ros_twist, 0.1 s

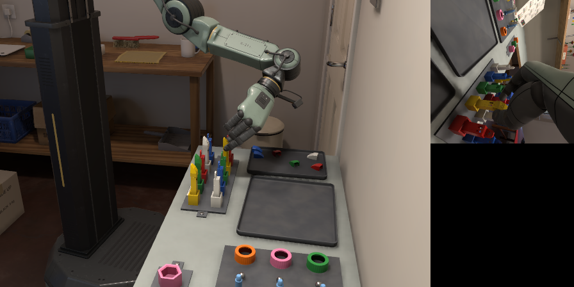R 532 -226 101, -64 -12 -76, 18 -98 1, 12, tips 19 35 149, 20 79 150, 9 53 77, -13 51 70. Base. Camera 864 -1290 617, -30 85 -42, 94 34 1

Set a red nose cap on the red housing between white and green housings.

twist: {linear: {x: 0.021, y: 0.033, z: 0.056}, angular: {x: 0.02, y: -0.07, z: 0.59}}
gripper: {position: 0.012}
thumb: {thumb_x: 0.000, thumb_y: 0.000, thumb_z: 0.000}
index: {index_x: 0.000, index_y: 0.000, index_z: 0.000}
middle: {middle_x: -0.005, middle_y: 0.010, middle_z: 0.031}
ring: {ring_x: 0.000, ring_y: -0.001, ring_z: 0.015}
cmd_vel: {linear: {x: 0.000, y: 0.000}, angular: {z: 0.00}}
